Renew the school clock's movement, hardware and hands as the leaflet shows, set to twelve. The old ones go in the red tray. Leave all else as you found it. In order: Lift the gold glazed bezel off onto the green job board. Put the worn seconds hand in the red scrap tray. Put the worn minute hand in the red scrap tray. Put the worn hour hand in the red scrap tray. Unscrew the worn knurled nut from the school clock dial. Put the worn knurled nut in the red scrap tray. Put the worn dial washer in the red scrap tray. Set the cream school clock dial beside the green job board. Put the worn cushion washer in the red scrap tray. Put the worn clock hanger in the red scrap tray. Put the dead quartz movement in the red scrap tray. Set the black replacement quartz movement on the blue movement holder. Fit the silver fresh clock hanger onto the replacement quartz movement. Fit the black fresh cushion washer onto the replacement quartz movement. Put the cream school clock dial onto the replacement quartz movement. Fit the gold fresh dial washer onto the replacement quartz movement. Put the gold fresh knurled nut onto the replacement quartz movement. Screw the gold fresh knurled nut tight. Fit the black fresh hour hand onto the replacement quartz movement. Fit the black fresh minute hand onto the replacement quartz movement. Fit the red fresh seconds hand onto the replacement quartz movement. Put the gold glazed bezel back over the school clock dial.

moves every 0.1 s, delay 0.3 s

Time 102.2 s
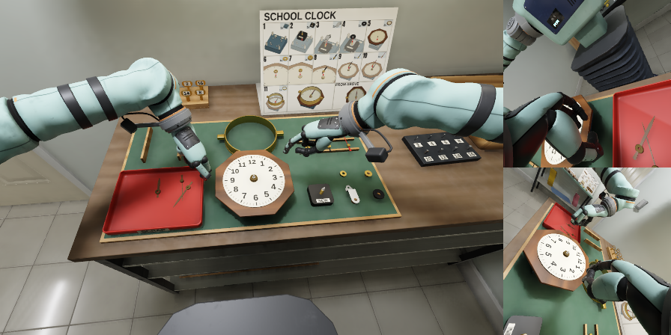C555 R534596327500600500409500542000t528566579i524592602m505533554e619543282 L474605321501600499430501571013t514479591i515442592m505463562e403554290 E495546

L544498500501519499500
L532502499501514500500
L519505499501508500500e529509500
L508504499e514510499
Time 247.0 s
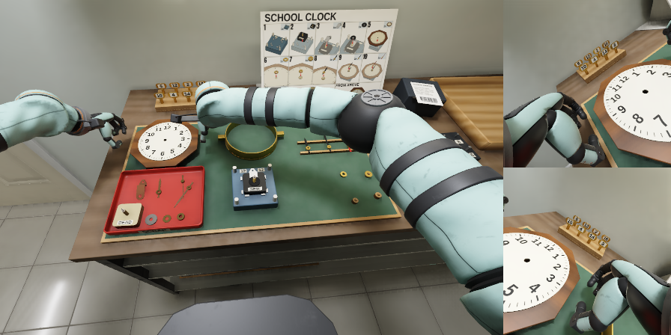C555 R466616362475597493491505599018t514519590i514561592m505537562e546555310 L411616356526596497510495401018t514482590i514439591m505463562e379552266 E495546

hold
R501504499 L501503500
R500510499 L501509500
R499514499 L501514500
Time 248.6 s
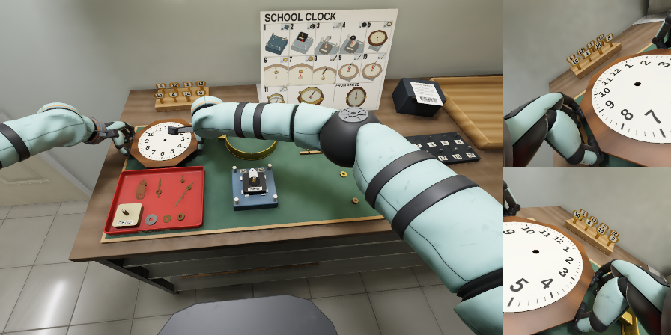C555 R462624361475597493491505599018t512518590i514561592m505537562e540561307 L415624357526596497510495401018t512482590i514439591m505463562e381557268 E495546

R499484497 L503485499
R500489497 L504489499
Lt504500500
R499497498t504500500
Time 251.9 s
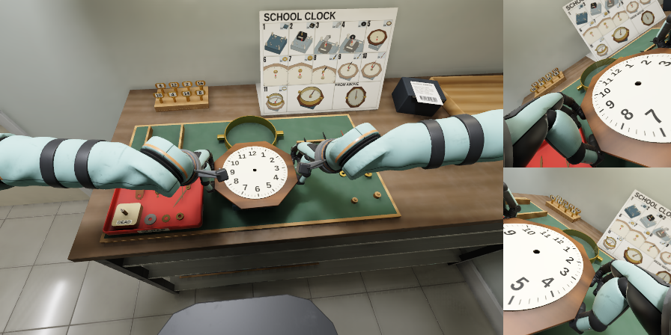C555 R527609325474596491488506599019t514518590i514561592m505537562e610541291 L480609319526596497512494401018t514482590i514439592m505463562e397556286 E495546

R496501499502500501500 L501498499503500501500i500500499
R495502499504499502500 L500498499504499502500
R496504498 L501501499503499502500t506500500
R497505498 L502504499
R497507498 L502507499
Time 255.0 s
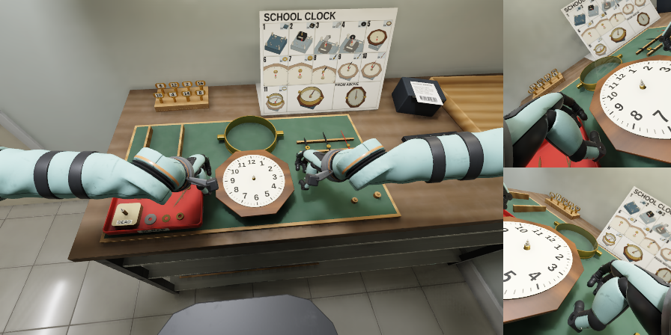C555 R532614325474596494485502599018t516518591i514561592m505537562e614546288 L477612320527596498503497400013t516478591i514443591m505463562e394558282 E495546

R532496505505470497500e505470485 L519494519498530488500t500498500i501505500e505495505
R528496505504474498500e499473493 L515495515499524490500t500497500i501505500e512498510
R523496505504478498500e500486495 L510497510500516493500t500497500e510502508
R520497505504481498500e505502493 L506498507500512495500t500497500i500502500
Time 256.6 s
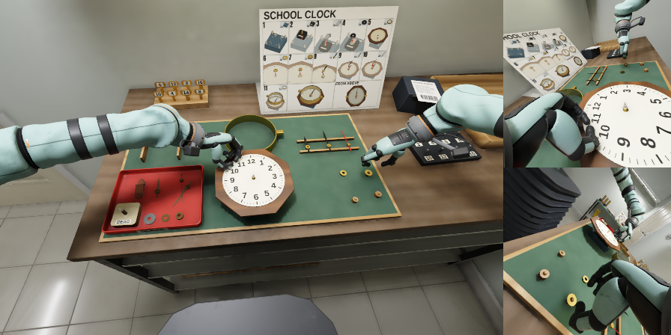C555 R582616335498600500400498491018t515518591i514560592m505537562e623542276 L490612332539587469437501423000t515469591i516452591m505463562e399560286 E495546

hold
hold
hold
hold
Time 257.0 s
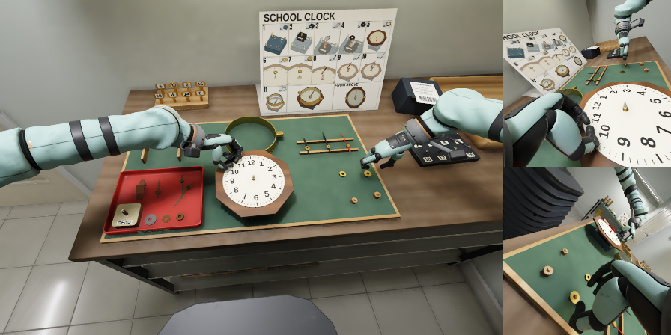C555 R583618335499600500401499490018t515518591i514560592m505537562e623544276 L490613332539587469437501423000t515469591i516452591m505463562e399560286 E495546

R498498499 L498499498t499500500
hold
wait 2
R497503498 Lt499501500
R496509498
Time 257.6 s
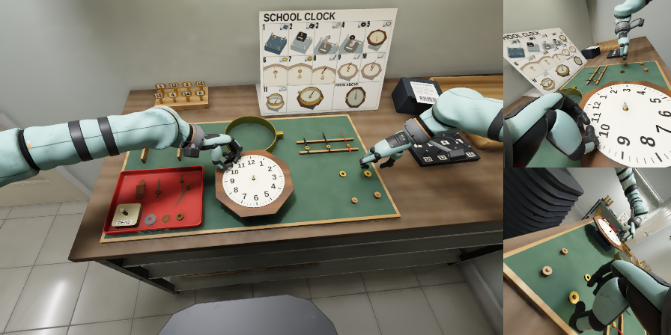C555 R582618335499600500400499490018t515518591i514560592m505537562e623544276 L490613332539587469437501423000t515468590i516452591m505463562e399560286 E495546

R496511499e498512504
R496510499e498514504 L499499499
R497509499
R499506499 Lt499501501
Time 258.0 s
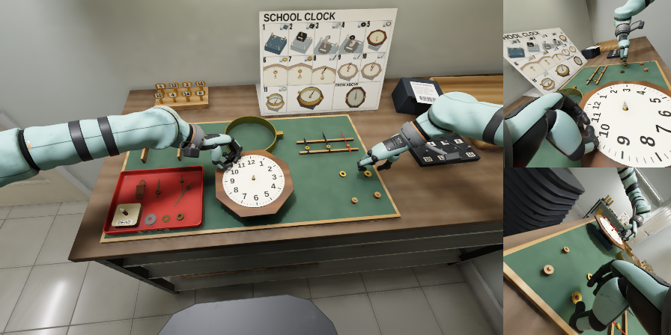C555 R581621335499600500400499490018t515518591i514560592m505537562e622545277 L490613332539587469437501423000t515469590i516452591m505463562e399560286 E495546

R499503498
hold
hold
Rt499503500i500497500
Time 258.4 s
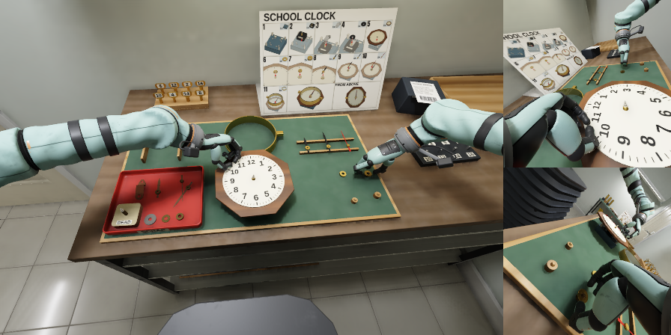C555 R581625335499600500400499490018t515518591i514560592m505537562e622549277 L490613332539587469437501423000t514469590i516452591m505463562e399560286 E495546

Rt500505500i501495500
Ri501495500
Ri501495500 Lt500501501
Ri500495500
Rt499497499i500495500
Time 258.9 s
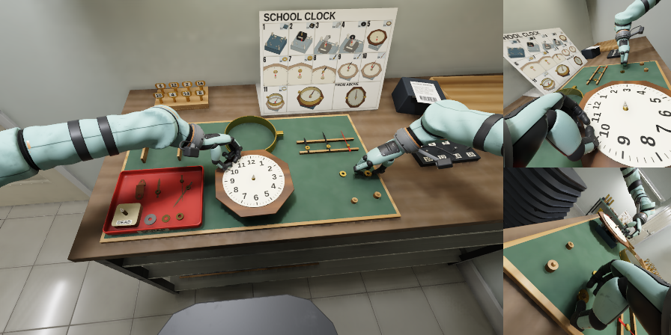C555 R581625335499600500400499490013t514521591i514557592m505537562e622549277 L490613332539587469437501423000t514469590i516452591m505463562e399560286 E495546

Ri500495500
Ri501495500
Ri501495500
Rt500502500i500498499
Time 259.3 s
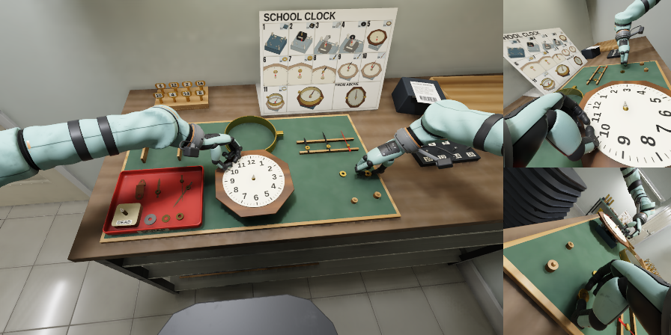C555 R581625335499600500400499490010t514521591i515551592m506537562e622549277 L490613332539587469437501423000t515469590i516452591m505463562e399560286 E495546

R500499499t501504499i501497497m500500498
Rm500500497 Lt500502502
Rt501504499i501496498
Rt500502500i500496499m500500497
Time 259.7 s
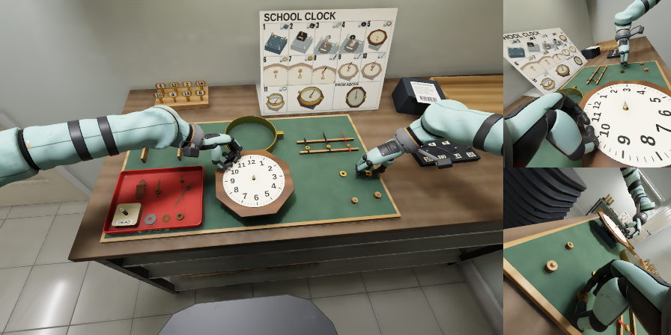C555 R581625335499600500400499490010t514520590i515548592m506537562e622549277 L490613332539587469437501423000t515469590i516452591m505463562e399560286 E495546

Lt499502501
R499497499t500502499m500500497
R499494499i501495498
R499491499i501496498m500500497
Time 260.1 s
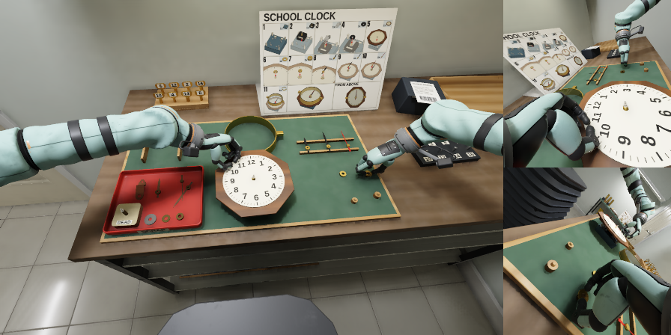C555 R581625335499600500400499490008t514523591i515550592m506537558e622549277 L490613332539587469437501423000t515469591i516452591m505463562e399560286 E495546

R499489499t500500499i501497498m500500499
R499488499
R499488499m500500501
R499491500t499501499m500500502 Lt499501501
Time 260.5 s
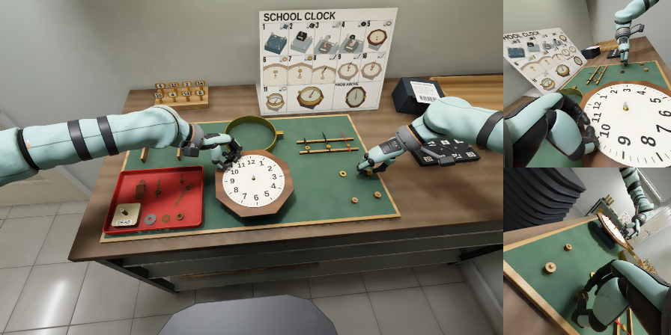C555 R581623335499600500401499490008t515523591i515549592m506537555e622548277 L490613332539587469437501423000t515469591i516452591m505463562e399560286 E495546

hold
hold
hold
R492495497
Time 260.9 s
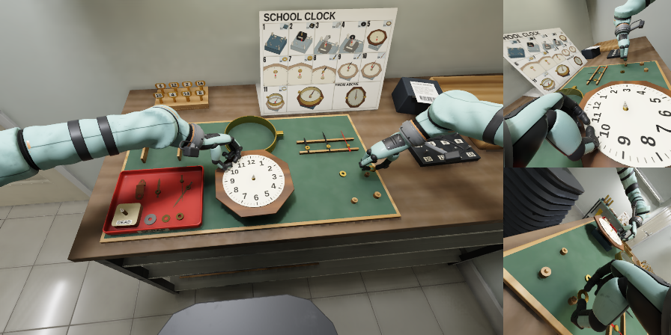C555 R581619335499600500400499490008t514522591i516549592m506537556e623547276 L490613332539587469437501423000t515469591i516452591m505463562e399560286 E495546

R483491496
R471486495 Lt499501500
R462482494
R457481492
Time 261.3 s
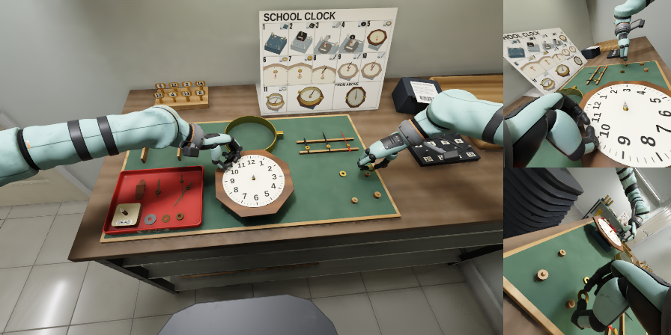C555 R578618334499600500400499490008t514522591i516549592m506537557e623546276 L490613332539587469437501423000t515469591i516452591m505463562e399560286 E495546

R453481492e490492514
R451482492
R451485491
R451489491
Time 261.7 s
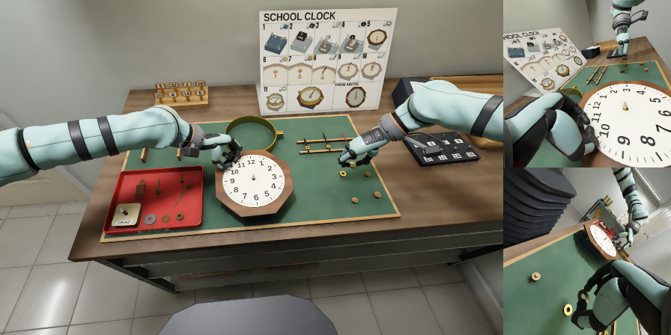C555 R562611332499600500400499490008t514522591i516549592m506537557e622544278 L490613332539587469437501423000t515469590i516452591m505463562e399560286 E495546

R450493491 Lt499501501
R449496491
R449497491e474502525
R450498491t500502499i500497499e469499526
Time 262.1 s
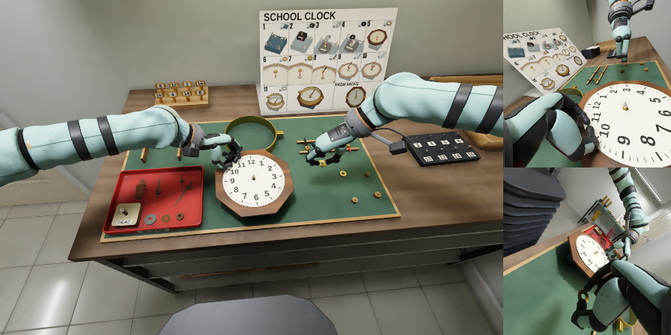C555 R540606328499600500400499490008t514522591i516549592m506537557e616542285 L490613332539587469437501423000t515469590i516452591m505463562e399560286 E495546

R450499491m500500499
R454499492t500503499
R460499493t500503498i501496498m500500498
R472502495
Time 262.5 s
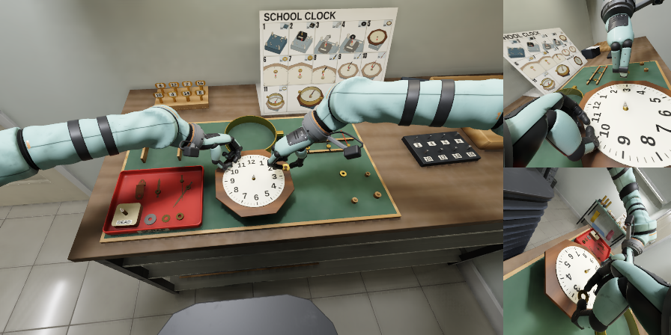C555 R518606325499600500400499490008t514522591i515549592m506537557e605542296 L490613332539587469437501423000t515469590i516452591m505463562e399560286 E495546

R485505497
R494504498t499501498m500500499
Rt499500499i500497499m499500500
Rm500500501
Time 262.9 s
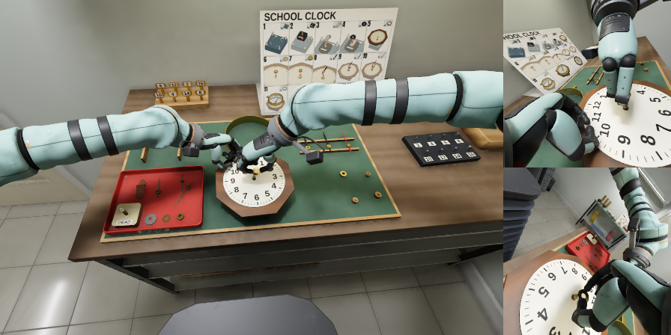C555 R503607322499600500400499490008t514523591i516550592m506537555e593542304 L490613332539587469437501423000t515469590i516452591m505463562e399560286 E495546

Rm500500502
hold
hold
hold
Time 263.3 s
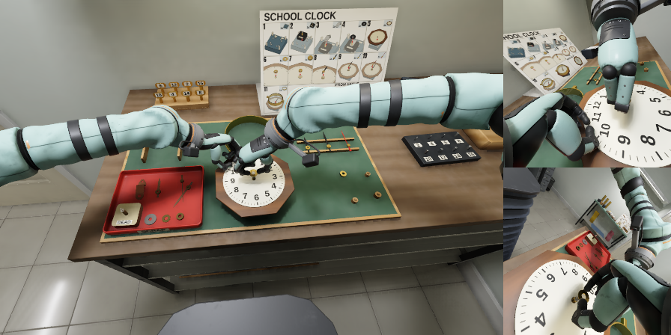C555 R502608322499600500400499490008t514523590i515549592m505537555e591543304 L490613332539587469437501423000t514469590i516452591m505463562e399560286 E495546

R501499499
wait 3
R501498498494500503500 Lt500500501
R501497498490500506500
R501498499493499505500
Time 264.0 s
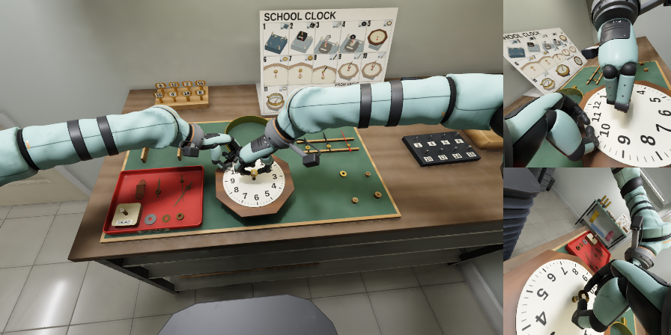C555 R502608322499600500400499490008t513522590i515549592m505537557e591543304 L490613332539587469437501423000t515469590i516452591m505463562e399560286 E495546

hold
R500499499499500500500 Lt499501500
hold
hold
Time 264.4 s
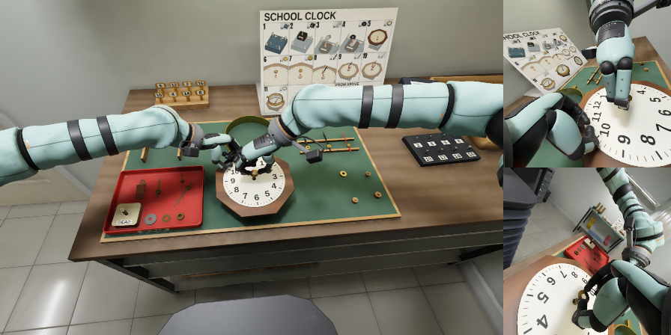C555 R502607322493599490401492490008t513522590i515549592m505537557e593547303 L490613332539587469437501423000t515469591i516452591m505463562e399560286 E495546

R500501499
R500504498
R500506498
R500506499
